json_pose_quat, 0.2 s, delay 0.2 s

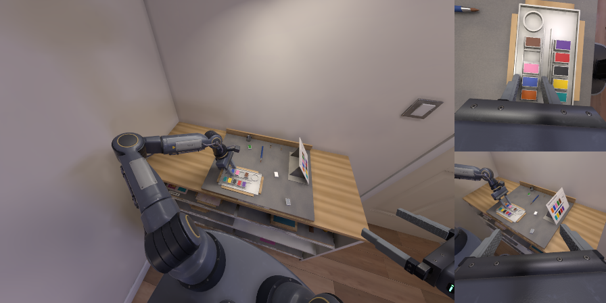R 291 -250 347, 59 64 -50, 73 -68 0, 110. L 466 204 44, 6 -43 -90, -99 -14 0, 39. Base. Camera 42 34 715, 60 28 -75, 43 -90 0
{"right": {"position": [0.291, -0.250, 0.347], "rotation": [0.202, -0.794, -0.346, -0.458], "gripper": 0.110}, "left": {"position": [0.466, 0.204, 0.044], "rotation": [0.146, 0.737, -0.638, 0.170], "gripper": 0.039}, "base": [0.000, 0.000, 0.000]}

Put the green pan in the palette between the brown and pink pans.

{"left": {"position": [0.476, 0.204, 0.064], "rotation": [0.145, 0.741, -0.633, 0.171]}}
